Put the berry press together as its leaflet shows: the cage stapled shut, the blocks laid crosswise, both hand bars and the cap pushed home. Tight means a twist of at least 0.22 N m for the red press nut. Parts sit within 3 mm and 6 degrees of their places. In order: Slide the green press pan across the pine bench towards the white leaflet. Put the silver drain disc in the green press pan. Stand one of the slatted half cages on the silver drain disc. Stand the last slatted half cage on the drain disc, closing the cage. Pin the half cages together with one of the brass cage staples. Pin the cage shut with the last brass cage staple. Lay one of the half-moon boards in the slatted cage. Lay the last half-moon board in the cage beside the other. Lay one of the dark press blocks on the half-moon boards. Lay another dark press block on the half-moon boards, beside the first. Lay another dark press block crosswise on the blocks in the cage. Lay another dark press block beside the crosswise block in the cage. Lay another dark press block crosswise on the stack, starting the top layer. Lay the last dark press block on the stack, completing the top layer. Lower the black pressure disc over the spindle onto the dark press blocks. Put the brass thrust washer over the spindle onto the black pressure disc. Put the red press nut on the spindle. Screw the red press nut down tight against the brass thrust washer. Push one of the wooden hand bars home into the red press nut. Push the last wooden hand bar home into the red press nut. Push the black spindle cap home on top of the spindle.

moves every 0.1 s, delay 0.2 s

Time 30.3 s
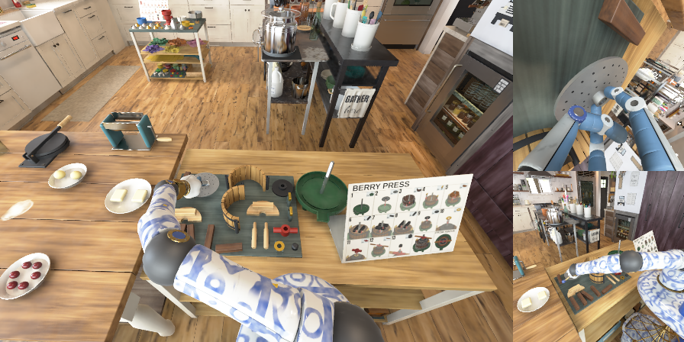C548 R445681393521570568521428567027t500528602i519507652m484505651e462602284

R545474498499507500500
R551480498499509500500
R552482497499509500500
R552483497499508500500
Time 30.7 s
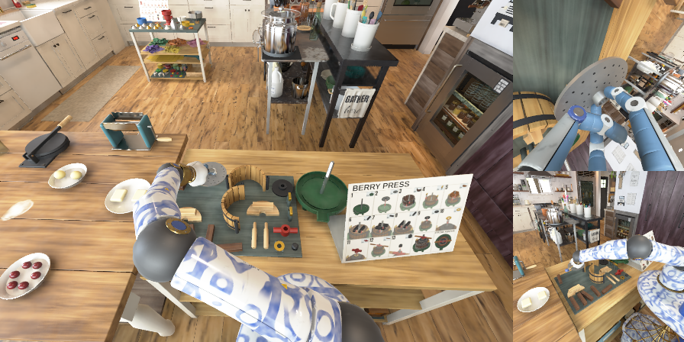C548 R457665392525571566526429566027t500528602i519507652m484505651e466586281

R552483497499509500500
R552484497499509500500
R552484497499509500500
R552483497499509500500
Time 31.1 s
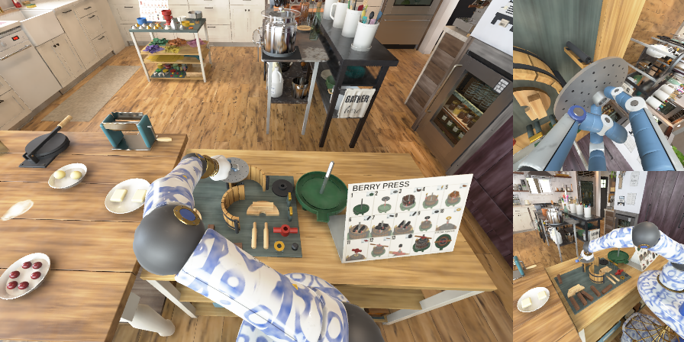C548 R480657391532572562535430563027t500528602i519507652m484505651e472575280

R552483497500508499500
R552483497500508499500
R552483497500509499500
R552483497500509499500
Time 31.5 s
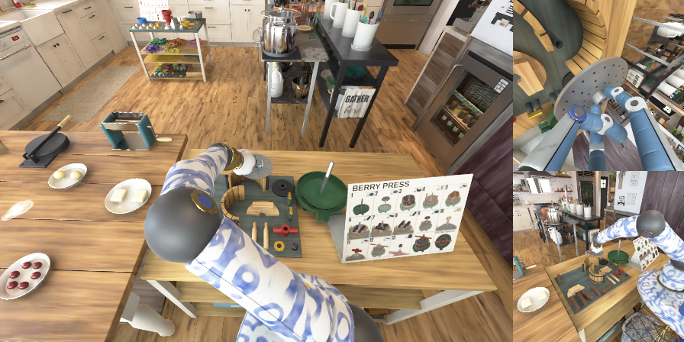C548 R504650389539572556542431559027t500528602i519507652m484504651e478567281

R551483497500509499500
R551483497500508499500
R552483497501508499500
R552483497501508499500
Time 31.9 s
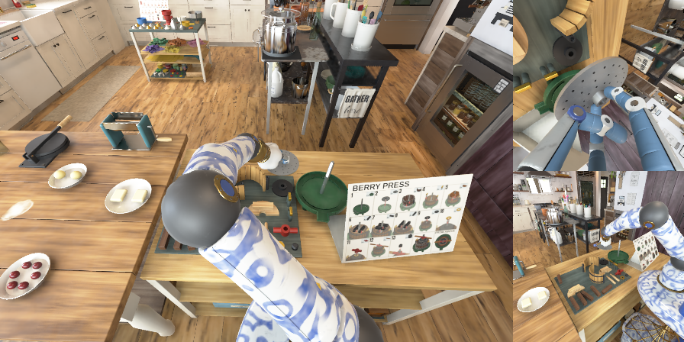C548 R527643387547572551549431553027t500528602i519507652m484504651e485561284

R552483497501508498500
R552483496501509498500
R550485496501508499500
R540492497501506499500
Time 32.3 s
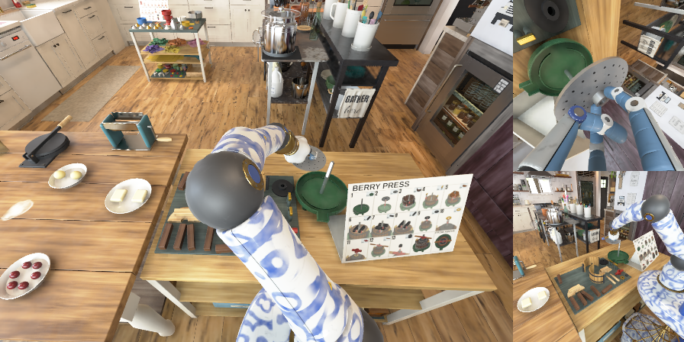C548 R550636386554571546554430546027t500528602i519507652m484504651e493556287

R528500498501505499500
R514507499
R505510500
R500507500
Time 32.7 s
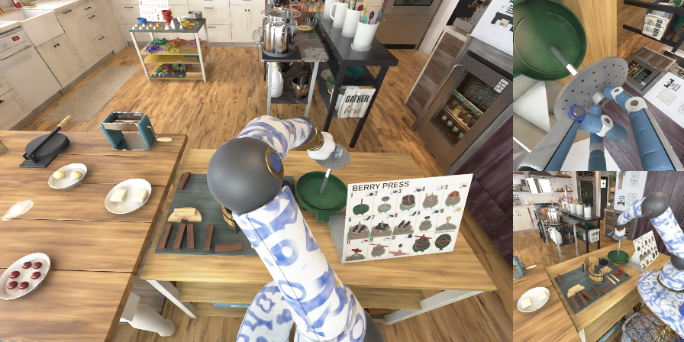C548 R568632384559570541558429539027t500528602i519507652m484504651e498555292

R499504500
hold
hold
hold
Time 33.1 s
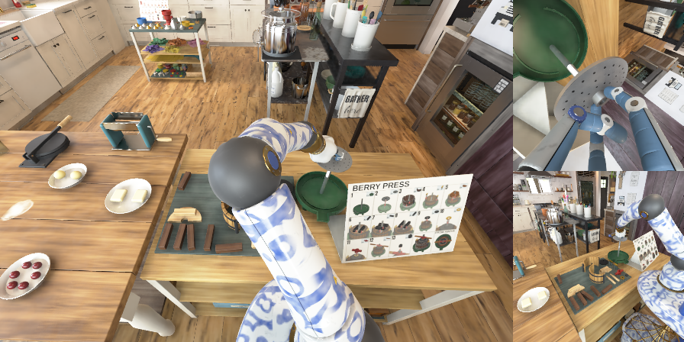C548 R569636384559570541558428539027t500528602i519507652m484504651e498556294

hold
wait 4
R502507499499500499500
R504514499499501498500
R503514499
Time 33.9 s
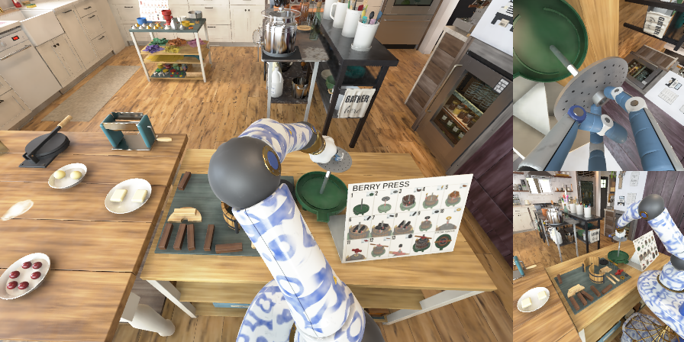C548 R569636384559570541558428539027t500528602i519507652m484504651e498556294

R501511499
R500505499
hold
hold
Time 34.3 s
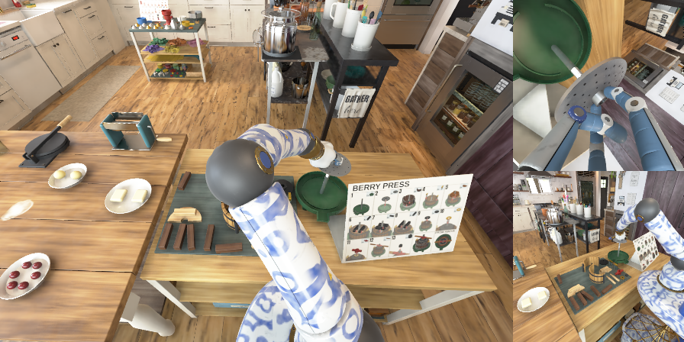C548 R571642384561569539557428539027t500528602i519507652m484504651e496560297

hold
R500508500
R500518500
R500529500
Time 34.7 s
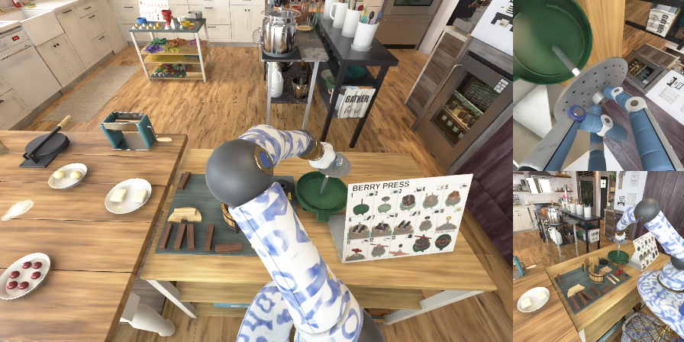C548 R571642384561569539557428539027t500528602i519507652m484504651e496560297

R500538499
R500542499
R500542499
R500542499499499500500
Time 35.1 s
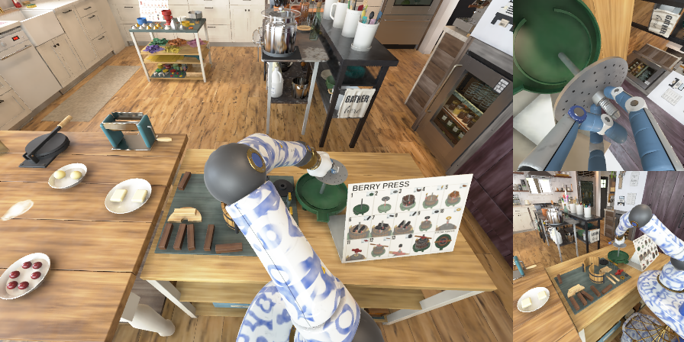C548 R571654384561569539557428539027t500528602i519507652m484504651e493567303

R500542499
R500543499
R500540499
R500528499
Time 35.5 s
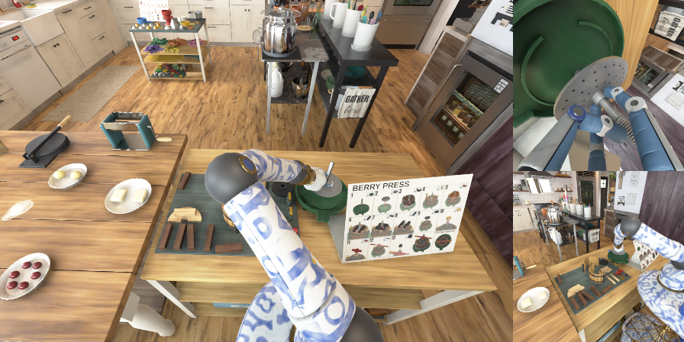C548 R571673383561569539556428540027t500528602i519507652m484504651e490580311

R500515499
R500506499
hold
hold
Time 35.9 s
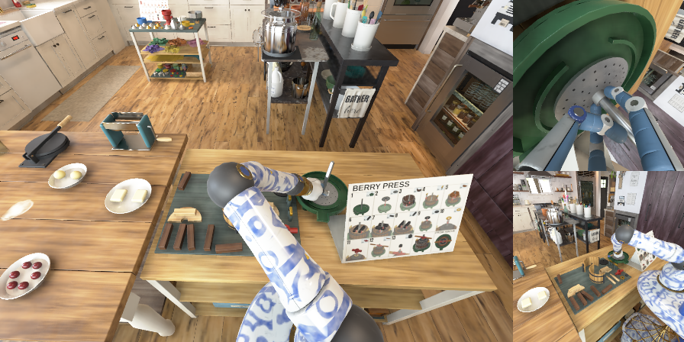C548 R571687383561569539556428540027t500528602i520507652m485504651e489590315

Ri505503500m492505500
Ri507506499m493506499
Ri507506499m493507499
Ri506505498m492506499
Ri502502497m494504498
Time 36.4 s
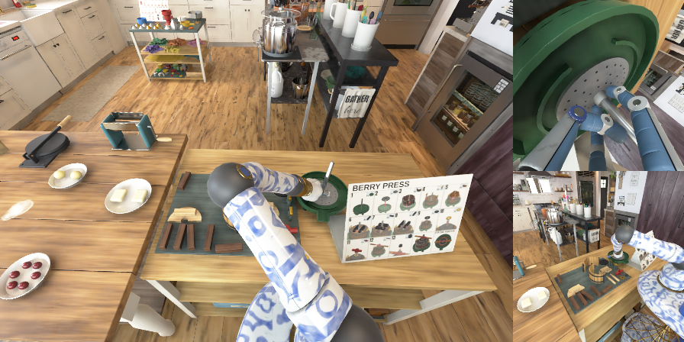C548 R571687383561569539556428540033t500528602i523510652m481508650e489590315

Ri500501497m496503498
Ri499501497m499502498
hold
hold
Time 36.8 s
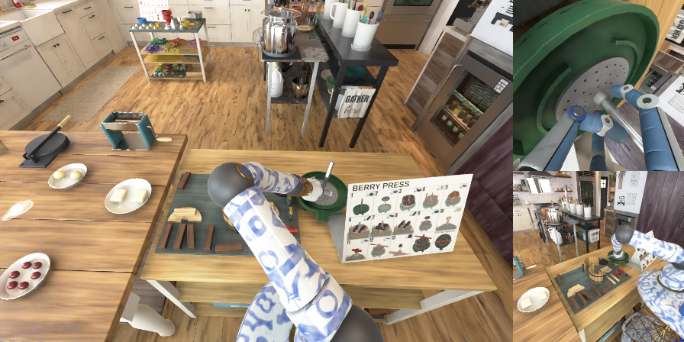C548 R571687383561569539556428540042t500528602i527514649m474514648e489590315

hold
R500495500t500472534i494497499m505497499
R500487500t500451544i495497500
R498474499
R493465497497498501500t500469515i498499500m502499500
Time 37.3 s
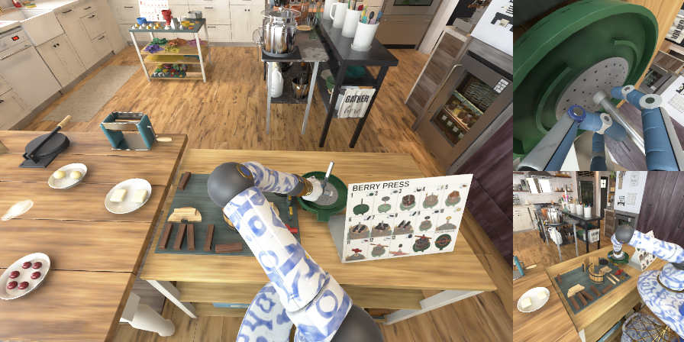C548 R571686383561569539556428540038t500523612i525514647m475514647e489589315

R474471491491492504500t500488503
R455484486485486507500t500496501
R446491490483483508500
R444493497483482508500
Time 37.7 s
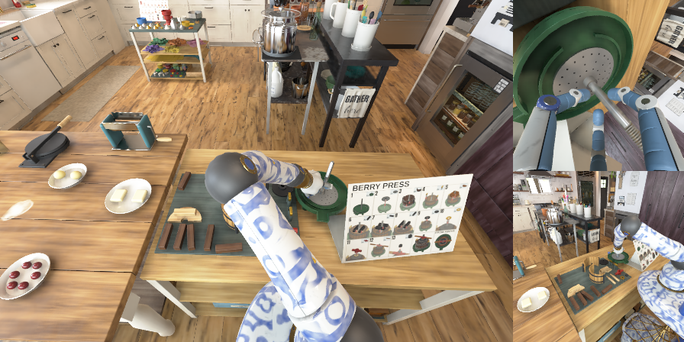C548 R565674381556573538556432548032t500476646i521512647m479512647e491575308

R444493506484481509500
R445492514485480510500
R447493522487481510500
R449494528489482510500
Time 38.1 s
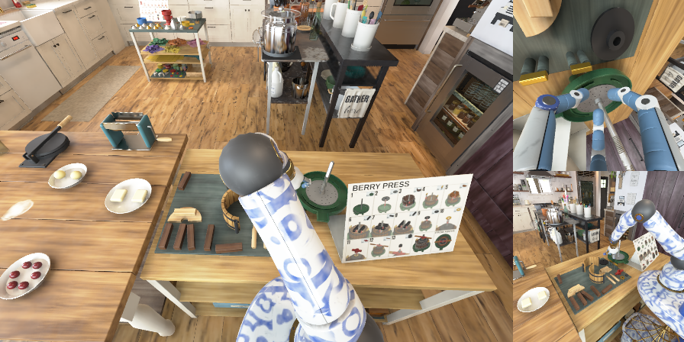C548 R540671380537587532546453576032t500476647i521512647m479512647e501560303

R451494532491482510500
R453495536492483510500
R456496539493484509500
R460496540495485509500
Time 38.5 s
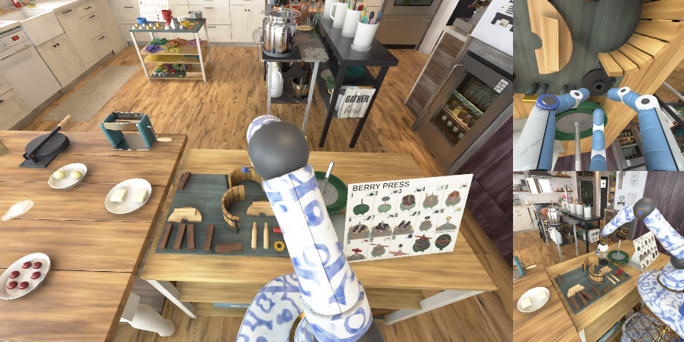C548 R517668391517596524527472592032t500476647i521512647m479512647e511561310

R468497535496487508500
R476498527498490507500
R483500519499494505500
R489500512499496503500
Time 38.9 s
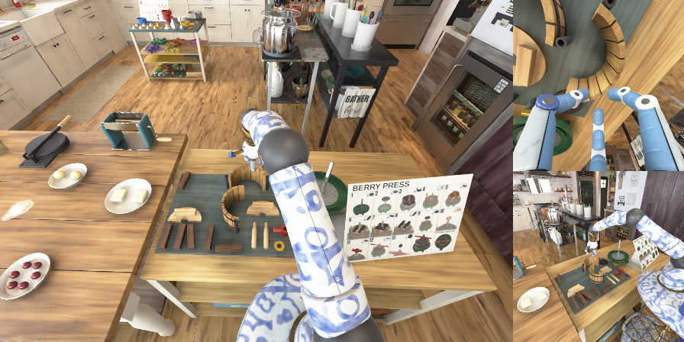C548 R500666407502599516508483598032t500476647i521512647m479512647e515575322

R494500507500498502500
R497500504
R499500502500499501500
hold
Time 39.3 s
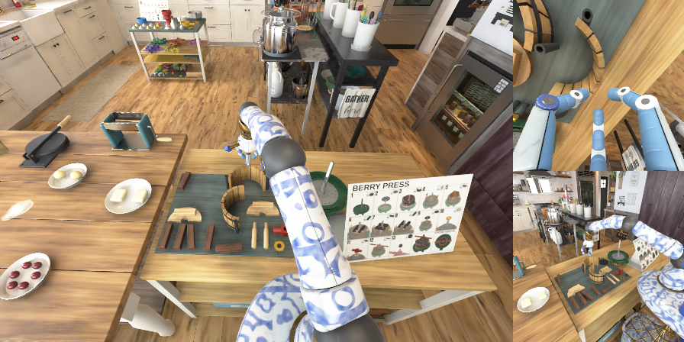C548 R494666413496599515502485599032t500476647i521512647m479512647e516584327

hold
hold
R500506500
R500513500500501500500
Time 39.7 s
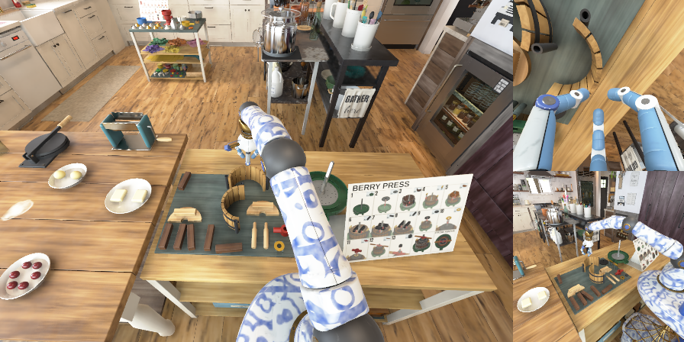C548 R494666414495599514502486599032t500476647i521512647m479512647e516584328

R499520500
R499525500501501500500
R500522499
R500515499
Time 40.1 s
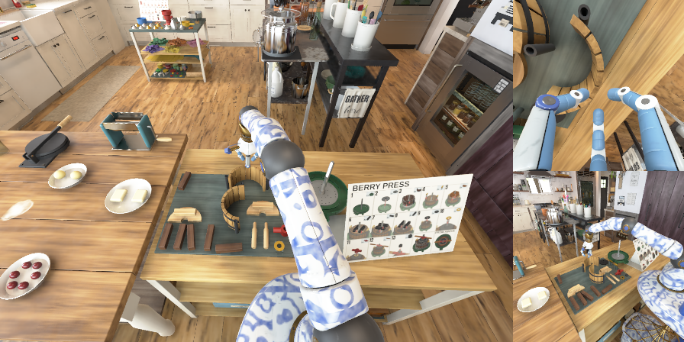C548 R494671414495599514503486599032t500476647i521512647m479512647e515587329

R500507500500500500500
R500502500
hold
hold
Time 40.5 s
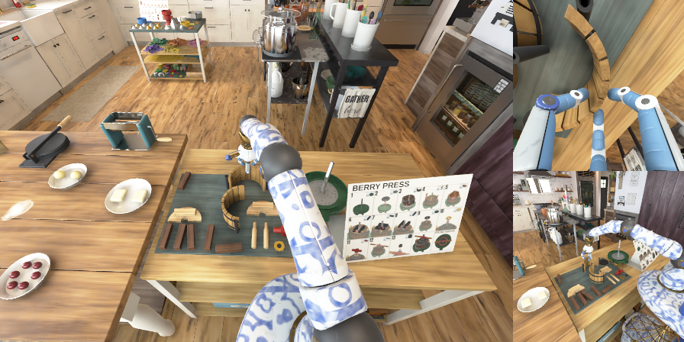C548 R493678414495599515503485599032t500476647i521512647m479512647e515590330

Rt500503500i498498500m502499500
Rt500506500i496497500m504498500
Ri496498500m504498500
Rt500505500i495498500m504497500
Rt500505500i495498500m504497500
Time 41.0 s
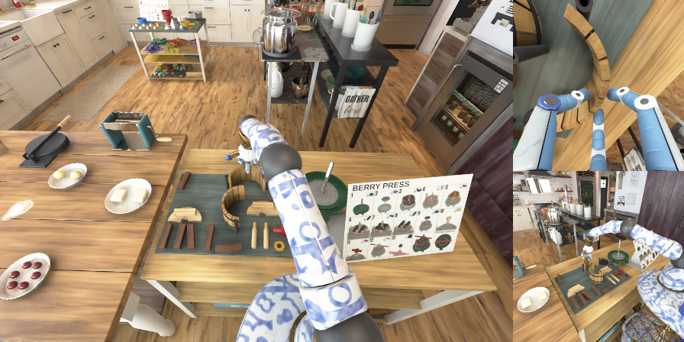C548 R493678414495599515503485599027t500479647i519511647m481511647e515589330

Rt500505500i495497500m504497500
Rt500501500i495497500m505497500
Rt500507497i493495496m508496496
Rt500518490i480487486m521488486
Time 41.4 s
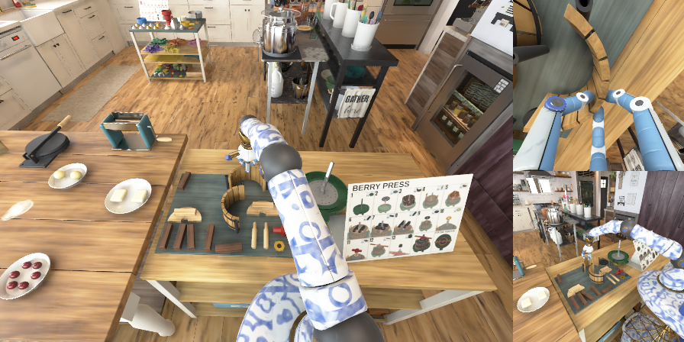C548 R493678414495599515503485599017t500484647i514509647m485508647e515589330

Rt500528482i471481474m529481474
R500498500t500530480i474480475m526480476
R500490500t500530480i476480477m523480478
R504481501i477480478
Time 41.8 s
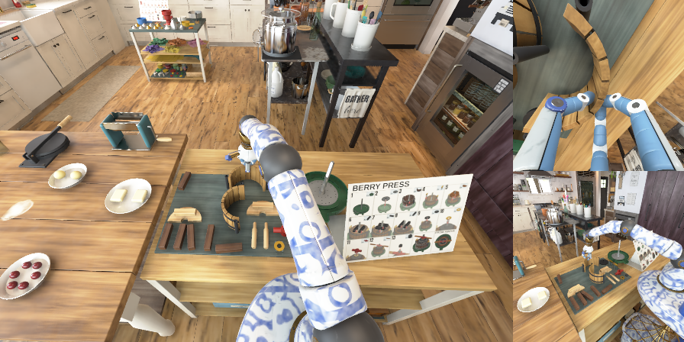C548 R493679414495599515503485599005t500486646i506507643m494507643e515590330

R519478503500501500500i478480478m522480479
R536478505500503500500i474482475m526482476
R547480506500504500500
R551482507500503500500
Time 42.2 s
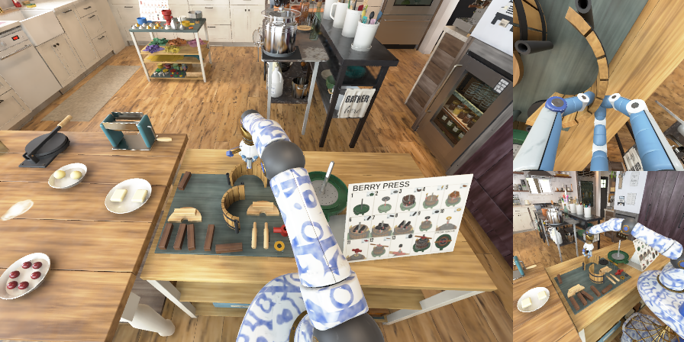C548 R497672414496599515504485599004t500486646i505506643m495506643e517586329

R553484507499503500500
R553485507499504500500
R553485507500504500500
R553484507500504499500
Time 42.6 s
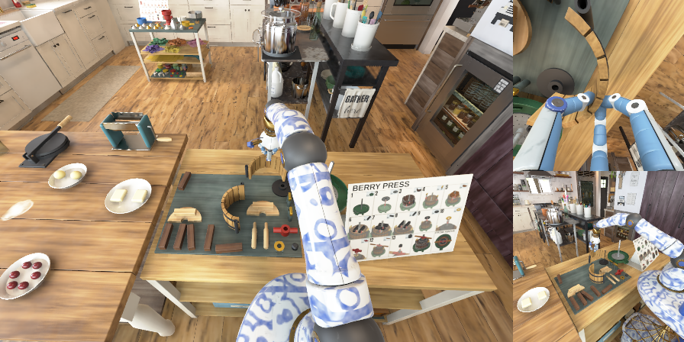C548 R519665417496599515509485598004t500486646i505507643m495507643e528581329

R553484507500504499500
R553486506500504500500
R553490503500504500500
R551495498500503500500
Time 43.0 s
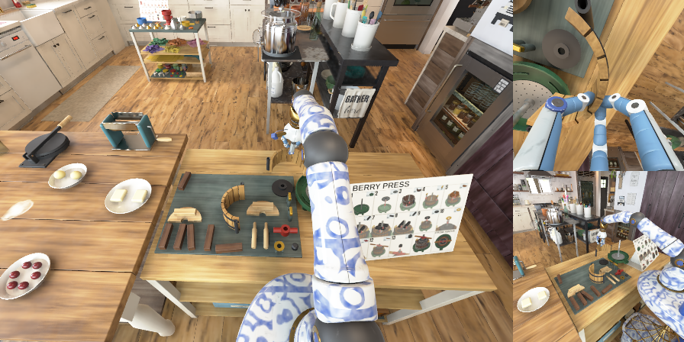C548 R542658420497599516515485598004t500486646i505507643m495507643e539582330

R546507486
R540519476
R531519476
R523515481
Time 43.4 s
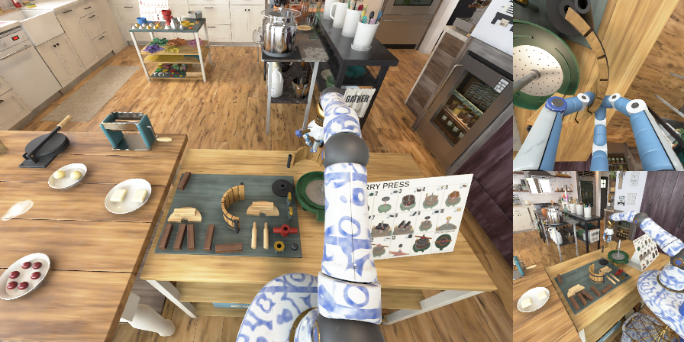C548 R565658418497599516519485597004t500486646i505507643m495507643e550582330

R515510487
R509506491
R506503495
R503501497
